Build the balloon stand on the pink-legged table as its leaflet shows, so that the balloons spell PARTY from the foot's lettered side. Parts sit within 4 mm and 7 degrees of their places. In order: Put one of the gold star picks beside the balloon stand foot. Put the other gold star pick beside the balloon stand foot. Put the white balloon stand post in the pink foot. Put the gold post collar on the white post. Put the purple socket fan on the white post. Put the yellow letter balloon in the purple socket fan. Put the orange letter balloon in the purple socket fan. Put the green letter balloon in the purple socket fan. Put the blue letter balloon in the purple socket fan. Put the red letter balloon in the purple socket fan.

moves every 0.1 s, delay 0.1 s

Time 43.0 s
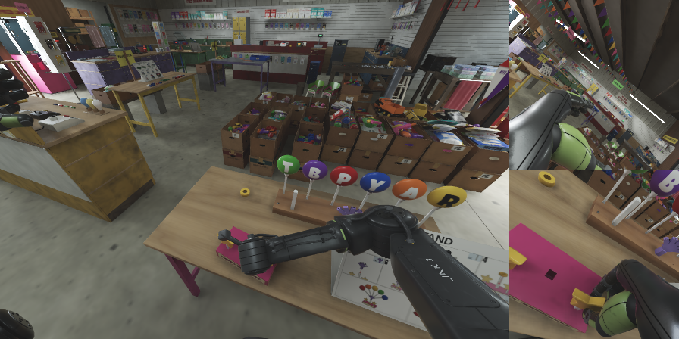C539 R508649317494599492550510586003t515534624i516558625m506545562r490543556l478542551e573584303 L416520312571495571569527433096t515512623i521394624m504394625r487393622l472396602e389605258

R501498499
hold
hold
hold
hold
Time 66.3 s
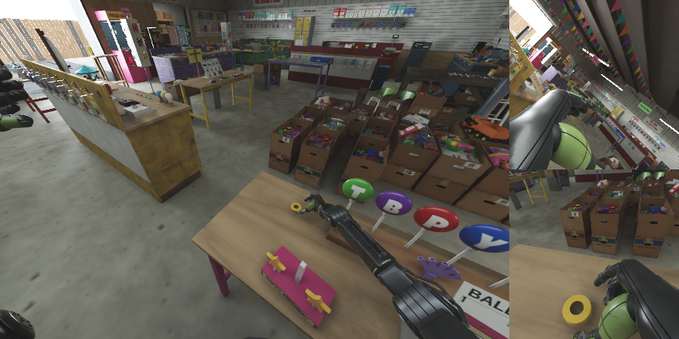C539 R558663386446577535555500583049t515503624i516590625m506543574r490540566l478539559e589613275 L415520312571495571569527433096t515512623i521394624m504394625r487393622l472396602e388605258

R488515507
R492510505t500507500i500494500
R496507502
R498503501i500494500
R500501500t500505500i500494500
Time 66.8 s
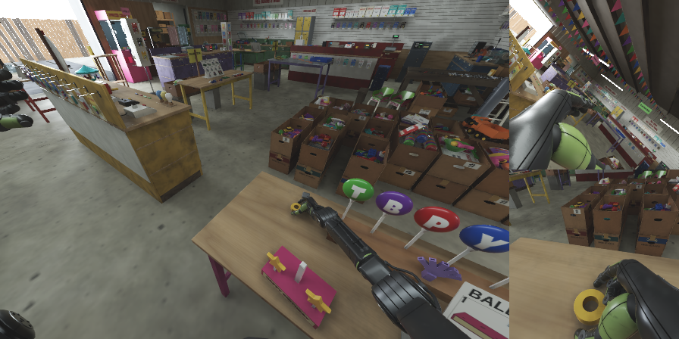C539 R552670390446577535555500583041t515509624i516586625m506543574r490540566l478539559e580613280 L415520312571495571569527433096t515512623i521394624m504394625r487393622l472396602e389605258

Rt499505500i499494500
hold
Rt499504500i499495500
Rt500504500i500495500
hold
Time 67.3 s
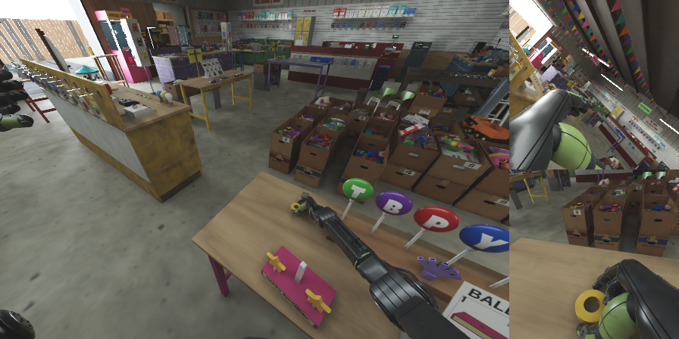C539 R552670390446577536555500583034t515513624i515582625m506543574r490540566l478539559e580613280 L415520312571495571569527433096t515512623i521394624m504394625r487393622l472396602e389605258

Rt500504500i500495500
hold
Rt499499500i499500500
Rt500503500i500496500
Rt500508499i500491499m500500497r500500497l501500498
Rt500511499i500488499
Ri501489499m500500497l501501497
Rt500511499i501487499m500500497r500500497
Ri501487498m500500497l501500498
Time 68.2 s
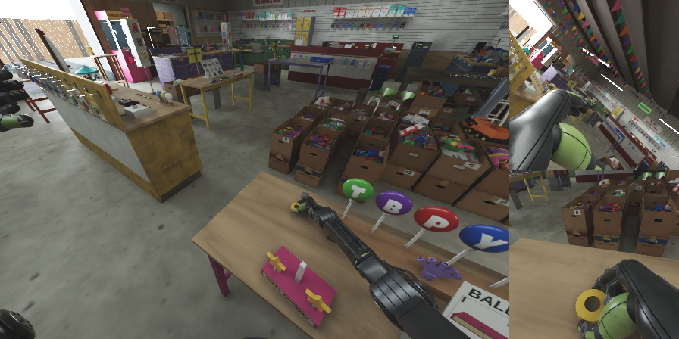C539 R552670390446577536555500583028t516517624i516578626m506543570r490540563l479540556e580613280 L415520312571495571569527433096t515512623i521394624m504394625r487393622l472396602e389605258

R500500498m500500497r500500497l500500498
R500495498t500511498m500500497r500500497l500500498
R500487498500499500500
R495478495500496500500m500500497r500501497l500501498e515496497
R489473490500492501500e521494495
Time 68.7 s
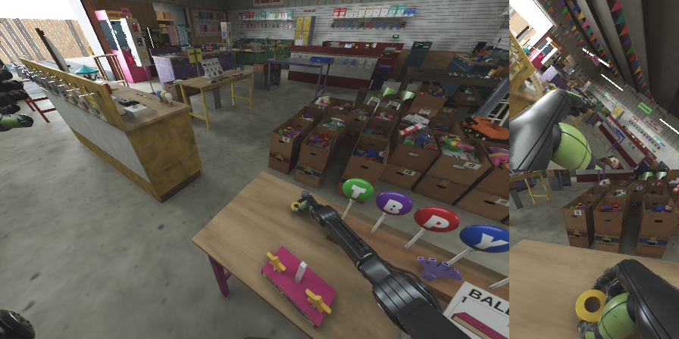C539 R551667390446577535554500584028t515517624i515577625m506543566r491540559l479540554e581613279 L415520312571495571569527433096t515512623i521394624m504394625r487393622l472396602e389605257

R484469483500487501500t501512498m500500497l500501498e526492493
R482467476500484500500m500501498r499501499e529489492
R483467470500482500500
R484468467500481501500
R487470464500481501500m500501499r500501499l500501499
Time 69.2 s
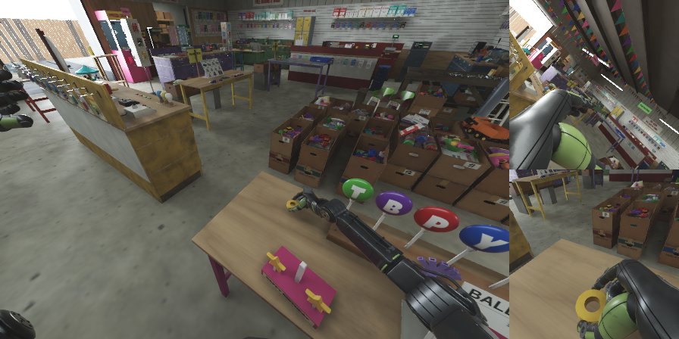C539 R542651377439577520531500595029t516517624i515577625m506544563r490541557l478541552e595609275 L415520312571495571569527433096t515512623i521394624m504394625r487393622l472396602e389605258

R490471461500482501500
R493473459499482501500
R495475457499481501500
R498477456500482501500
R500478454500482501500
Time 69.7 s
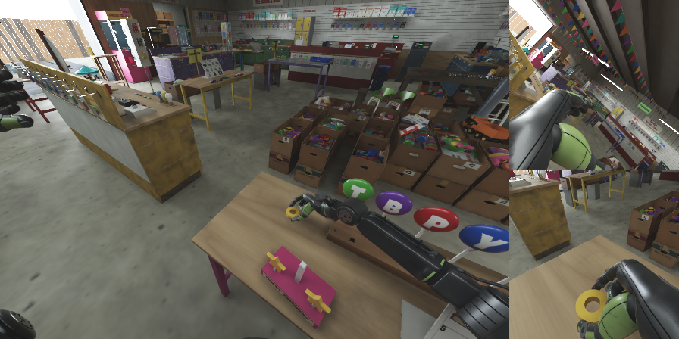C539 R538636355436577498497500600029t516517624i515577625m506545562r490542556l478542551e611601268 L415520312571495571569527433096t515512623i521394624m504394625r487393622l472396602e389605258

R502480453500482501500
R504481453500482501500
R506484453500482500500
R508486454499482500500
R507490462499484501500
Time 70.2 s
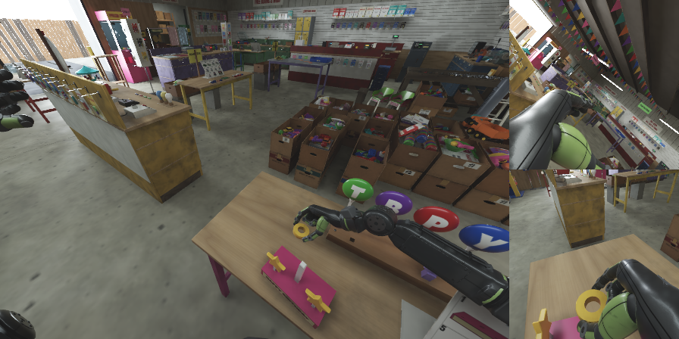C539 R540627329440577478466500594029t516517624i515577625m506545562r490542556l478542551e623591258 L415520313571495571569527433096t515512623i521394624m504394625r487393622l472396602e389605258

R506493471500486501500
R505497482500490501500
R503499492500493501500
R501500497
hold
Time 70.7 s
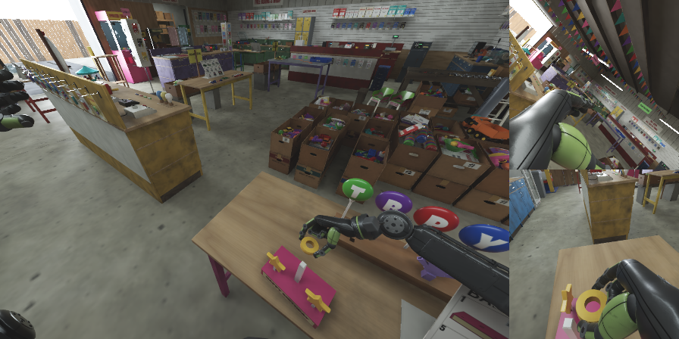C539 R542626318445576467448499586029t516517624i515577625m506545562r490542556l478542551e626588252 L415520313571495571569527433096t515512623i521394624m504394625r487393622l472396602e388605258

hold
hold
R498500495
R495501490500500499500
R491502481
R488503475501500499500
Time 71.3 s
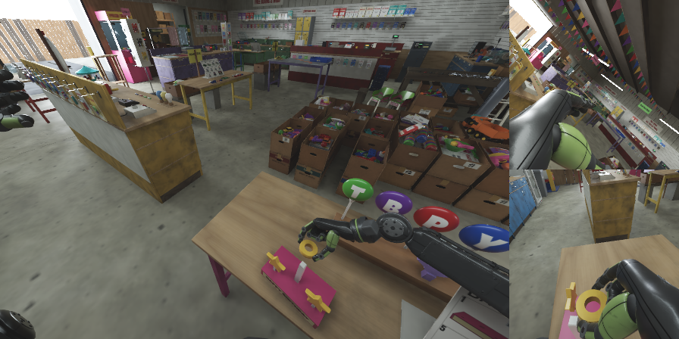C539 R541626315445577467448500585029t516517624i515577625m506545562r490542556l478542551e627588251 L415520313571495571569527433096t515512623i521394624m504394625r487393622l472396602e388605258

R490505479501500499500
R495506488
R498505496
R500505499
hold
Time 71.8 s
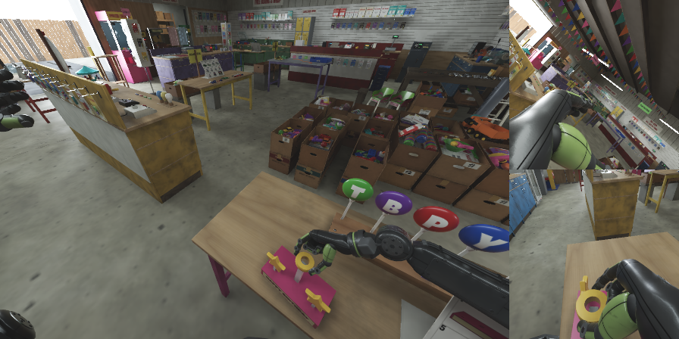C539 R537630308446578467448500585029t516517624i515577625m506545562r490542556l478542551e628587248 L415520313571495571569527433096t515512623i521394624m504394625r487393622l472396602e388605258

R500500499
R500499499
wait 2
R500501500
R500503500
R500503499e501498501
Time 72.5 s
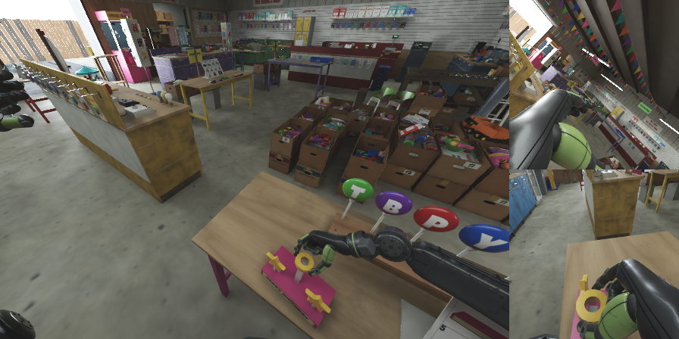C539 R537631308446578467448500585029t516517624i515577625m506545562r490542556l478542551e628588248 L415520313571495571569527433096t515512623i521394624m504394625r487393622l472396602e389605258

R500502499
R500501500
R500501499
R500501499
R500502499
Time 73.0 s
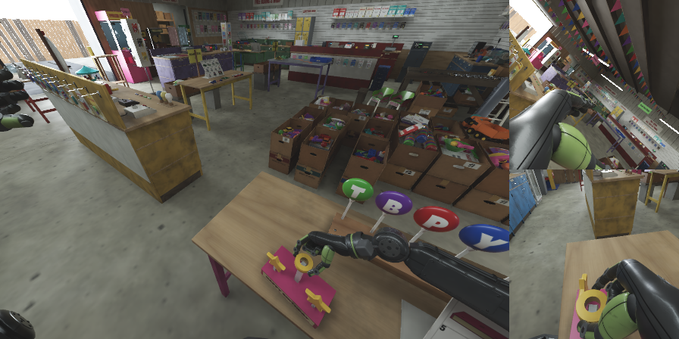C539 R537632308446578467448500585029t516517624i515577625m506545562r490542556l478542551e628588248 L415520313571495571569527433096t515512623i521394624m504394625r487393622l472396602e388605258

R500503499
R500504499
R501503499
hold
hold
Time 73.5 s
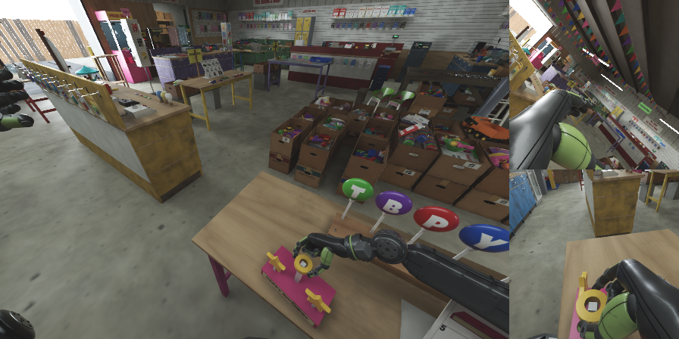C539 R537634308446578467448500585029t516517624i515577625m506545562r490542556l478542551e627588248 L415520313571495571569527433096t515512623i521394624m504394625r487393622l472396602e388605258

R500499500501500500500
hold
R500501499
R500505499
R500514499
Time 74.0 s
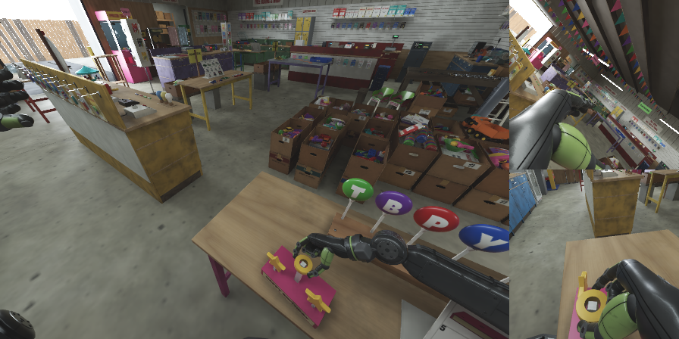C539 R537634308446578468448499585029t516517624i515577625m506545562r490542556l478542551e627588248 L415520313571495571569527433096t515512623i521394624m504394625r487393622l472396602e388605258

R500526500
R500536499
R500539499
R500536499
R500527500
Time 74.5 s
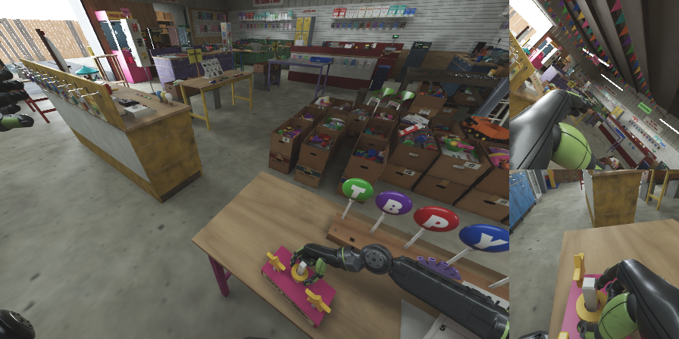C539 R537651308446578468448499585029t516517624i515577625m506545562r490542556l478542551e624595248 L415520313571495571569527433096t515512623i521394624m504394625r487393622l472396602e388605258

R500519500
R500512499
R500507499
hold
hold
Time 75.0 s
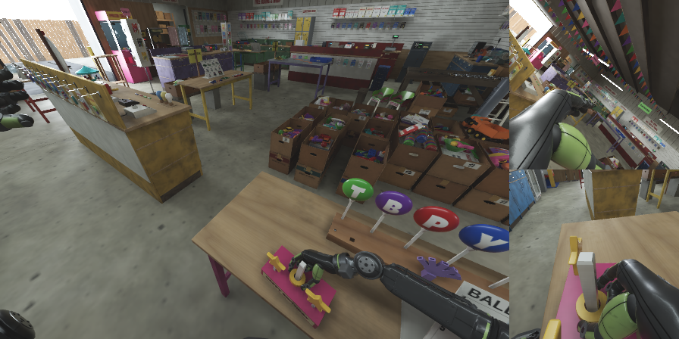C539 R537660309446578468448499585029t516517624i515577625m506545562r490542556l478542551e621600247 L415520313571495571569527433096t515512623i521394624m504394625r487393622l472396602e388605258

hold
hold
hold
R501499500
hold
R501499500
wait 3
R500501499
R500503499
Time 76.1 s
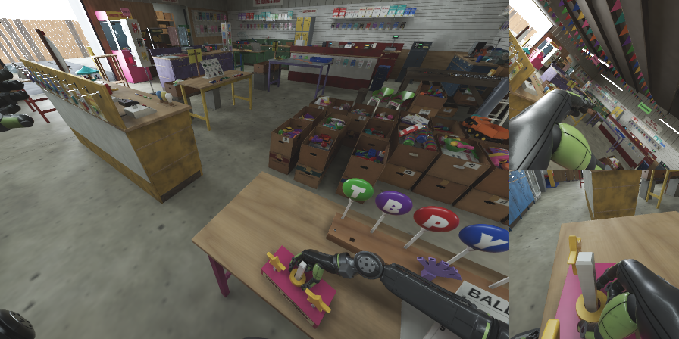C539 R537660309446578468448499585029t516517624i515577625m506545562r490542556l478542551e621600247 L415520313571495571569527433096t515512623i521394624m504394625r487393622l472396602e388605258

R500503499t500512498r500501500
R500503500
hold
R500499499
hold
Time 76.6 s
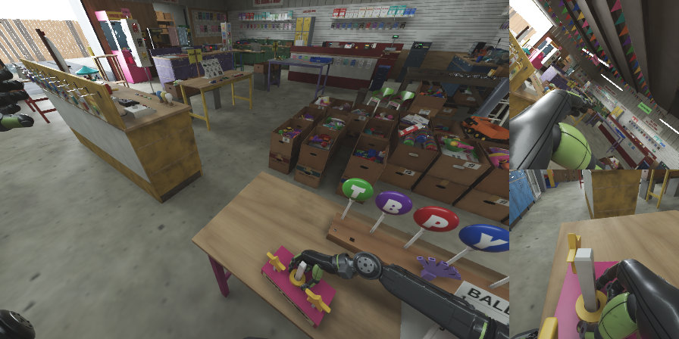C539 R537661309446578468448499585029t516516624i516576625m506545562r490543556l478542551e620601248 L415520313571495571569527433096t515512623i521394624m504394625r487393622l472396602e388605258

hold
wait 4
Lr500504501
Li501500500m501500500r500524499l501512505
Li502500500m502500500r501558481l505543504
Lr502561455l507563481
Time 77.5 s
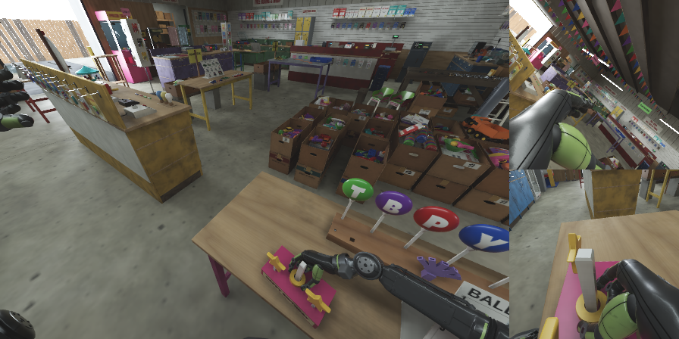C539 R537661309446578468448499585029t516516624i515576625m506545562r490543556l478542551e620601247 L415520313571495571569527433096t515512623i521394624m504394625r487400622l472398603e388605258

Li502500500r503540449l506551455
Ll502524457
Lr501501487l500502476
Ll501500494
Rt500508499i501493499 Lr500500496l501500496
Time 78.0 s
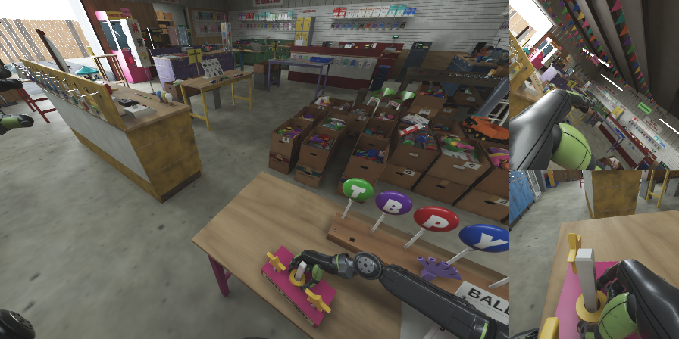C539 R537661309446578468448499585029t515516624i515576625m506545562r490543556l478542551e620601247 L415520313571495571569527433096t515512623i524395624m506394625r490460570l478461564e388605258

Rt500502500i500498500
Rt500498500i500501500
Rt500496500i500503500
Rt500493500i500506500m500500501r500500501l500499501
Rt500494500i500507500m500499505r500497503l500498503
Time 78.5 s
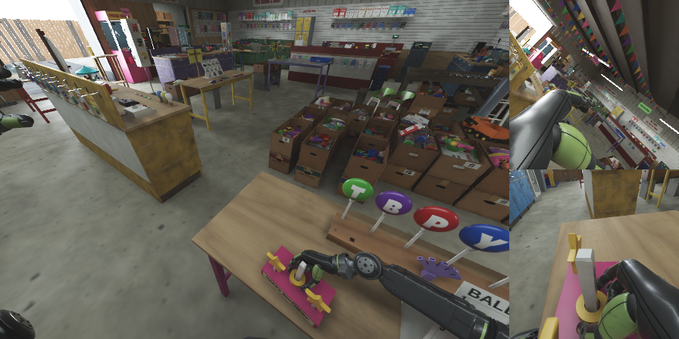C539 R537661309446578468448499585032t516514624i515579625m506545562r490543556l478542551e620601247 L415520313571495571569527433096t515512623i524395624m506394625r490460566l479461560e388605258

Ri500504500m500498507r500498506l501498505
Rt500499500m500499508r500499504l500499503
R502498500m500500506r500500503l501499505
R505493502m500500505r500500502
R509486505l501499504
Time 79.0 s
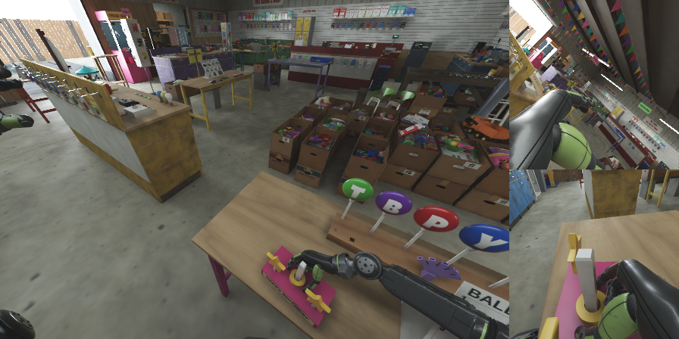C539 R537660309446578468448499585040t516509624i515584625m506544572r490541562l478540556e621600247 L415520313571495571569527433096t515512623i524395624m506394625r490460566l479461560e388605258

R515479508r500500502l500500502
R519472511500502500500r500500502
R520464515502508500500r500500502
R518459518503514500500r500500502
R517457522503517500500
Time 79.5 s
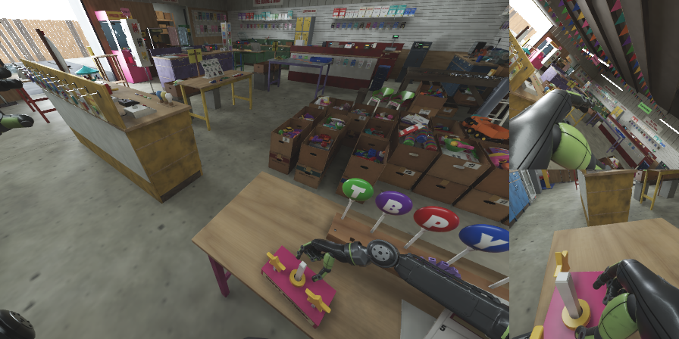C539 R546646315444579474455498589040t516509624i515584625m506543574r490541565l478539559e627591246 L415520313571495571569527433096t515512623i524395624m506394625r490460566l479461560e388605258

R516457525503517500500
R516460528503517500500
R517463530503516500500
R518465533503515499500
R520467534503514499500
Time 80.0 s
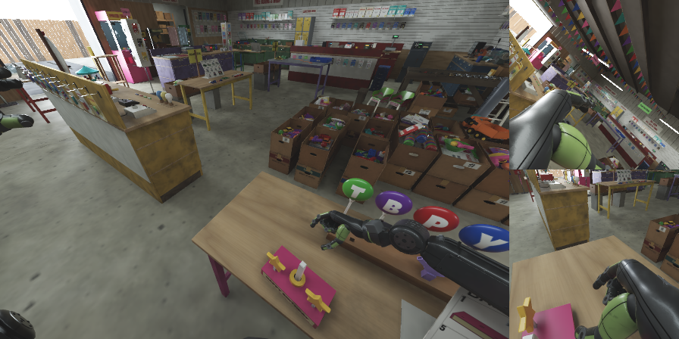C539 R555624332439579497485492599040t516509624i515584625m506543574r490541566l478539559e630582246 L415520313571495571569527433096t515512623i524395624m506394625r490460566l479461560e388605258

R521469536503513500500
R521472537503512500500
R522474537502511500500
R524475538502510500500
R524476539502509499500e493498523
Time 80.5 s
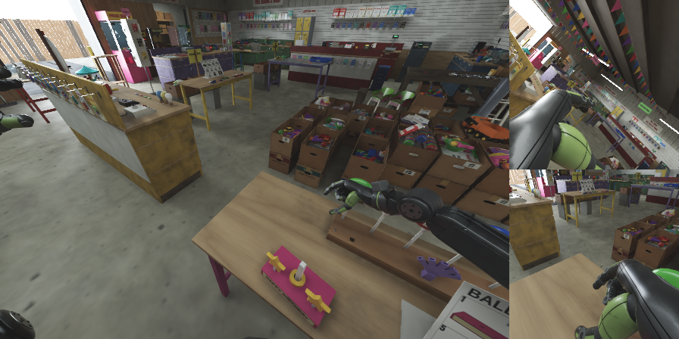C539 R565610350440579513506488599040t516509624i515584625m506543574r490541566l478539559e628582253 L415520313571495571569527433096t515512623i524395624m506394625r490460566l479461560e388605258

R524478539502507499500
R526480540501505499500
R527481541501504500500
R526481541501502500500
R525483539
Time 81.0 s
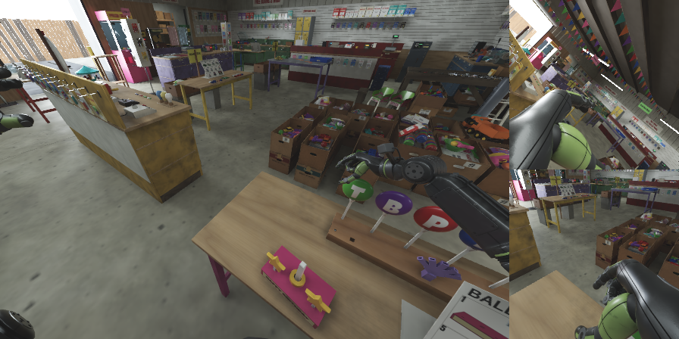C539 R580597375443579521518486597040t516509624i515584625m506543574r490541566l478539559e620581271 L415520313571495571569527433096t515512623i524395624m506394625r490460566l479461560e388605258

R523485535
R519488528
R514491520
R509494512
hold
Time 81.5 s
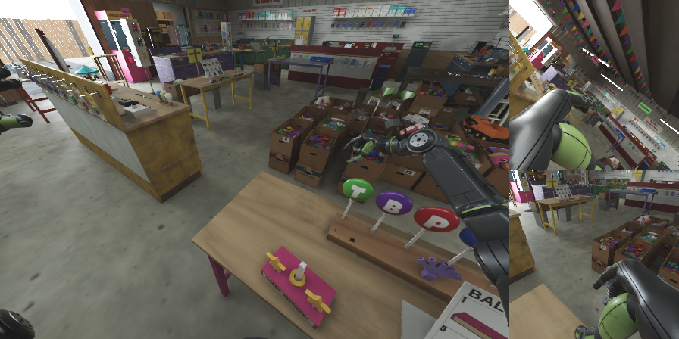C539 R589591390442579521517486598040t516509624i515584625m506543574r490541566l478539559e613577283 L415520312571495571569527433096t515512623i524395624m506394625r490460566l479461560e388605257

hold
hold
hold
R500499499
hold
B499497496
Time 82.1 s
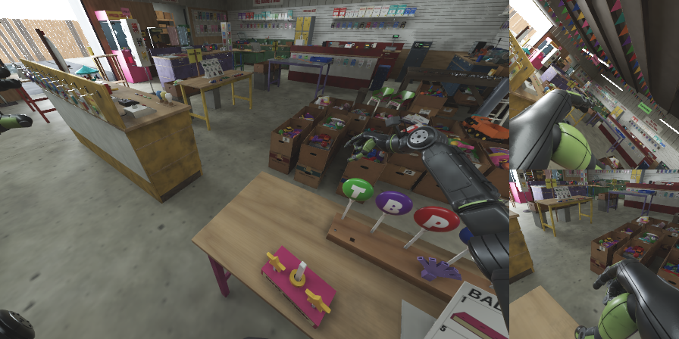C539 R590591392443579522518486597040t516509624i515584625m506543574r490541566l478539559e612576284 L415520312571495571569527433096t515512623i524395624m506394625r490460566l479461560e388605258

B497488488
B494478477
B490467466
B487458456
B484451448
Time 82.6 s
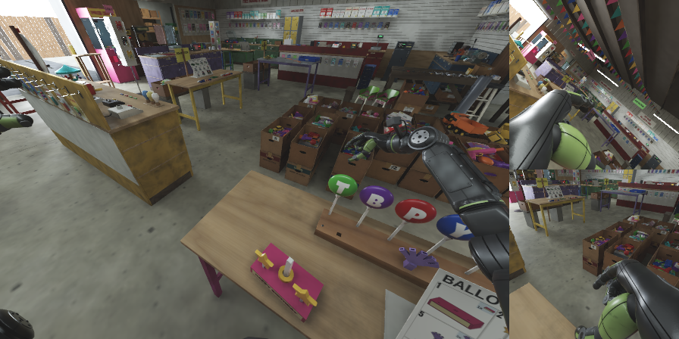C539 R592590391443579522518486597040t516509624i515584625m506543574r490541566l478539559e614576283 L416520312571495570569527433096t515512623i524395624m506394625r490460566l479461560e390604257

B482446442
B481443438
B481441436
B480441436
B481443439
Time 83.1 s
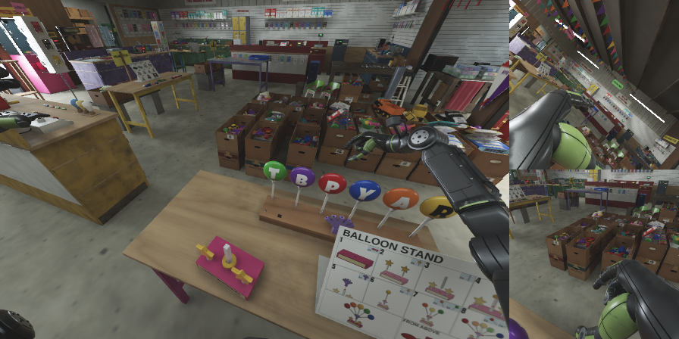C539 R590591391443579522518486597040t516509624i515584625m506543574r490541566l478539559e612576283 L415520312571495571569527433096t515512623i524395624m506394625r490460566l479461560e388605257

B482446443
B485452449
B487459456
B490468465
B493478476
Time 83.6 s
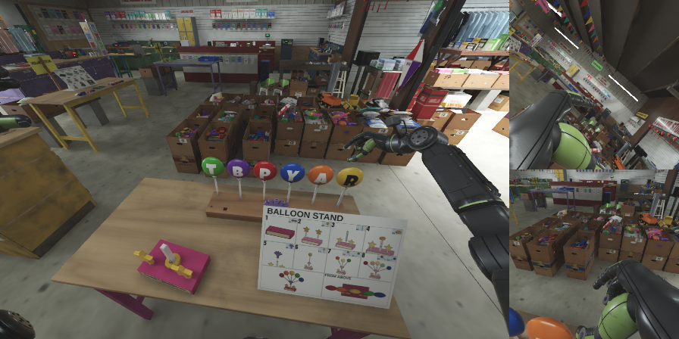C539 R590591392442579522518486597040t516509624i515584625m506543574r490541566l478539559e610576284 L415519312571495571569527433096t515512623i524395624m506394625r490460566l479461560e387605258

B497488487
hold
hold
hold
hold
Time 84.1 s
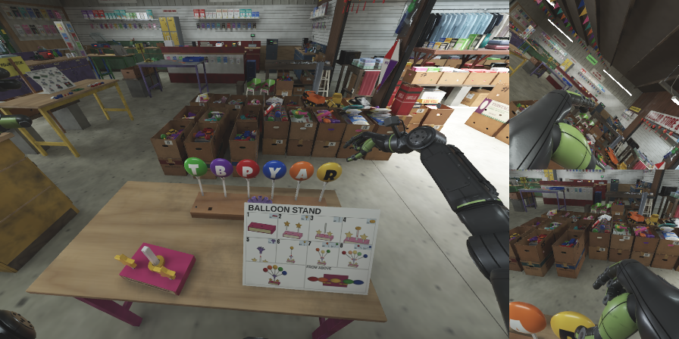C539 R590591392443579522518486597040t516509624i515584625m506543574r490541566l478539559e611576284 L415520313571495571569527433096t515512623i524395624m506394625r490460566l479461560e388605257

hold
hold
hold
hold
hold
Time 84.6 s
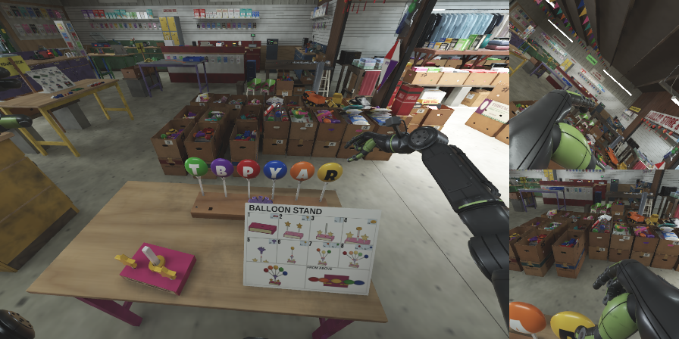C539 R590591392443579522518486597040t516509624i515584625m506543574r490541566l478539559e611576284 L415520312571495571569527433096t515512623i524395624m506394625r490460566l479461560e388605258

hold
L501504506t500489501i500515501m500512500
L502509514500500501500
L503514524498501503500t500487501i500513500m500512500
L505518532496502505500t500488500i500510500m500512500
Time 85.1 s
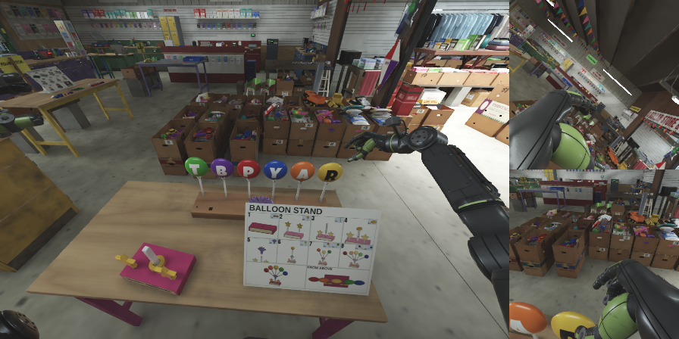C539 R590591392443579522518486597040t516509624i515584625m506543574r490541566l478539559e612576284 L416522316571496571569527433084t515504624i524407626m506403625r490460566l479461560e390607258

L508521537494503509500t500487500i500512500m500512500
L510523540493504511500t500488500i500512500m500512500
L512524540492505513500t500488500i500511500m500512500
L514524539491505514500t500489500i500511500m500512500
L516522535491505514500t500490500i500505500m500511500
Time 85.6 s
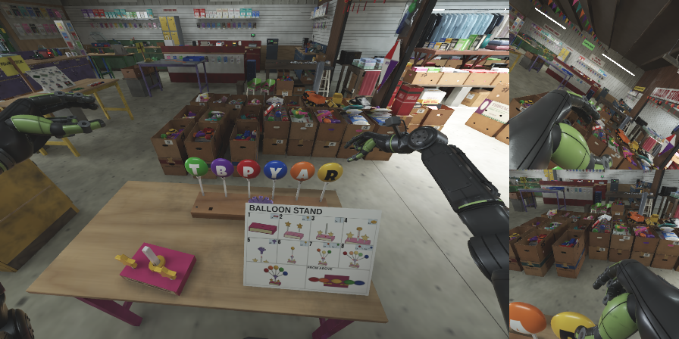C539 R590591392443579522518486597040t516509624i515584625m506543574r490541566l478539559e612576284 L420535336575516564558530425050t515487624i524423625m506420625r490460566l479461560e388605258

L519521532491505515500t500493500i500505500m500505500
L521520529491505515500t500497500i500502500m500503500
L522520527490505515500t500501500
L523520524490505514500t500494499i499504499m500505499r500499499l500500499
L524519521491505514500t500498500i500500499m500501500r500499500e504483527
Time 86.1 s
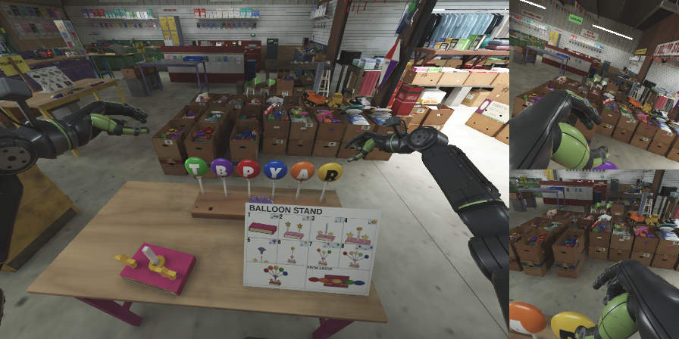C539 R590591392443579522518486597040t516509624i515584625m506543574r490541566l478539559e612576284 L431548354572547550541529414032t515477624i524431626m506430625r490460566l479461560e381590264

L527519520491505514500i500499500
L529520519491506514500
L531520517491506515500t500501500
L533520515491505515500l500500501
L535521514491505515500
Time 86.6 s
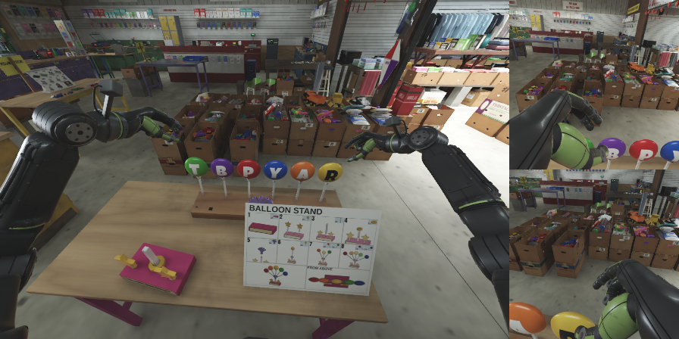C539 R590591392443579522518486597040t516509624i515584625m506543574r490541566l478539559e612576283 L446561365561573532524521405029t515475624i524430625m506431625r490459566l479461559e387583281

L537523513491505514500
L538524512491506514500
L540526510491506514500
L540527509491505514500
L541529508492505514500
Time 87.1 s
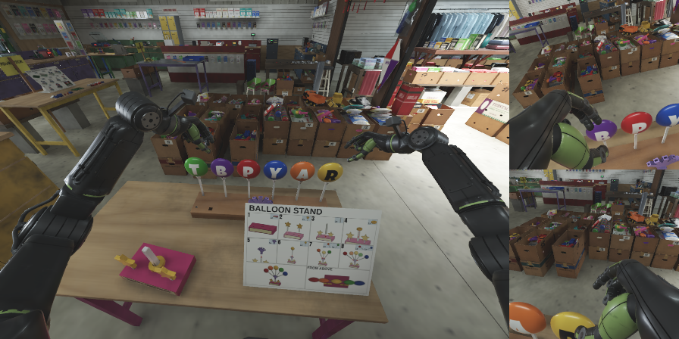C539 R590591391443579522518486597040t516509624i515584625m506543574r490541566l478539559e612576283 L465576372541590511510508401030t515476624i524430625m506431625r490459566l479461560e403580298

L541530506492505513500
L540532505492505513500
L538534504493505512500
L537536503493504511500
L534537502494504510500
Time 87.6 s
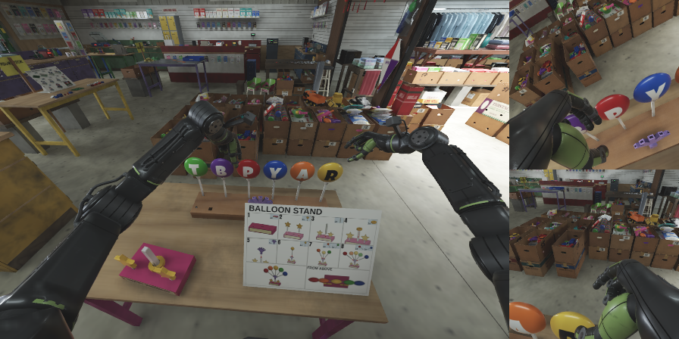C539 R590591391443579522518486597040t516509624i515584625m506543574r490541566l478539559e612576283 L487594375517598492499492400030t515476624i524430625m506431625r490459566l479461560e424578309

L531539501494504509500
L527543500495503508500
L522544499497502506500e527507500
L515542498499501503500
L507535499
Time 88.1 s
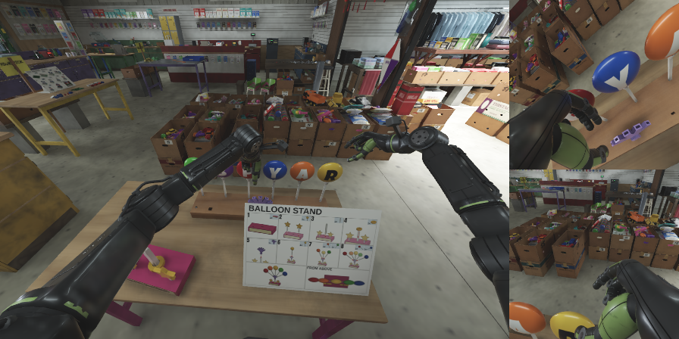C539 R590591391443579522518486597040t516509624i515584625m506543574r490541566l478539559e611576283 L503617376500598481495481402030t515476624i524430625m506431625r490459566l479461560e443581312

L502526499
L500517499
L499508499
hold
hold
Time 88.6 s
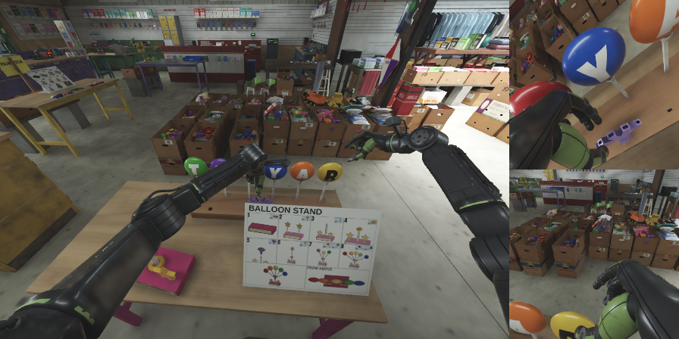C539 R590591391443579522518486597040t516509624i515584625m506543574r490541566l478539559e611576283 L505630376500598481495481402030t515476624i524430625m506431625r490459566l479461560e445586310

hold
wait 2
L498497498
hold
L498498498
hold
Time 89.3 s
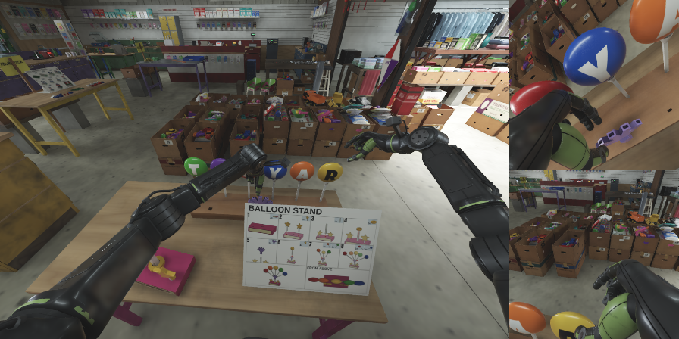C539 R590591391443579522518486597040t516509624i515584625m506543574r490541566l478539559e611576283 L505630375500598481495481402030t515476624i524430625m506431625r490459566l479461560e445586310

hold
L501505498
L503512498
L505522498
L506529498500501500500
L503527498
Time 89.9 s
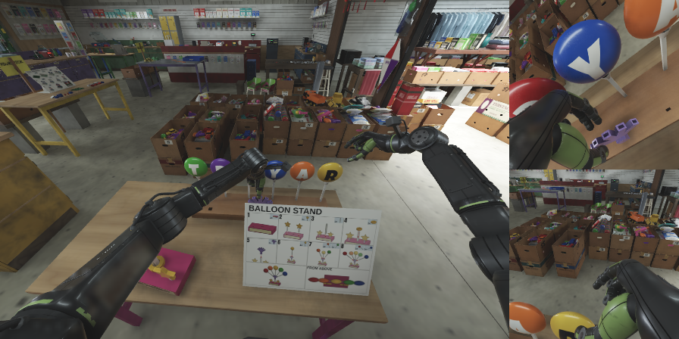C539 R590591391443579522518486597040t516509624i515584625m506543574r490541566l478539559e611576283 L506635375500598481495481402030t515476624i524430625m506431625r490459566l479461560e446588309

L500518499t500495500i500505500m500505500
L499510499
L499506498i500505500m500505500
Lt500496500i500505500m500505500
L499500499t500496500i500505500m500505500
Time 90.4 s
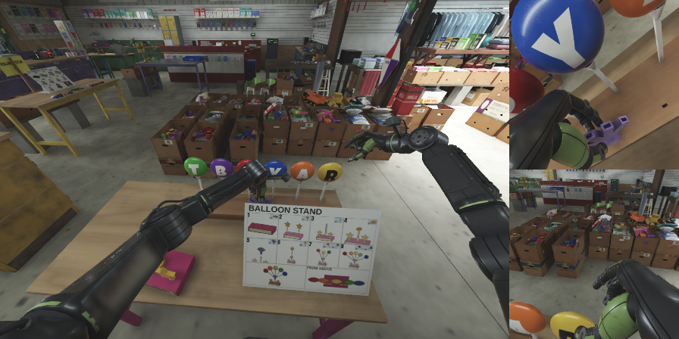C539 R590591391443579522518486597040t516509624i515584625m506543574r490541566l478539559e611576283 L507645375500598481494481402021t515471624i524435625m506436625r490459566l479461560e449592307

Lt500496500i500505500m500505500
Lt500496500i500505500m500505500
Lt500496500i500505500m500505500
Lt500496500i500506500m500506500
Lt500498499i500501499m500501499
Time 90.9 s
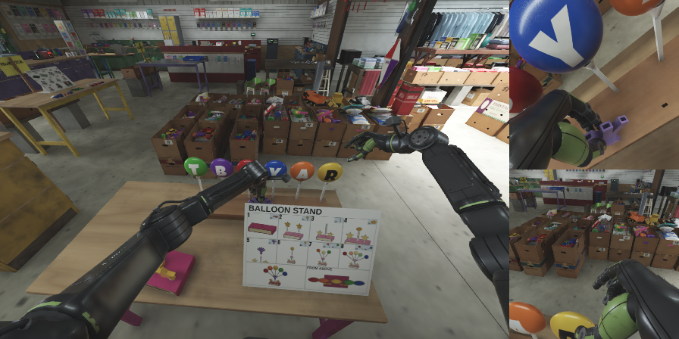C539 R590591391443579522518486597040t516509624i515584625m506543574r490541566l478539559e611576283 L507645375500598481494481402010t515467625i524442626m506442626r490459566l479461560e449592307

Lt500493498i499502499m500503498r500500499l500500499
L499498498t501488496i499503498m500504497r500500497l501500497
L499492498t501487496i499505498m500506497
L498484498t501489496i499506498r500500497
L497475497t501489496r500500497l501500497
